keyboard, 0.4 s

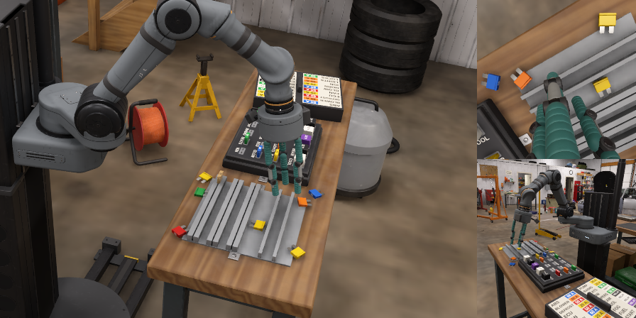R 205 848 1178, 21 97 -9, -2 -9 -100, 44. Base. Camera 927, 6 55 83, 99 -11 0

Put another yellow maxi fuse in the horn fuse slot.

> d28 f20 s101 i2 e9 j11
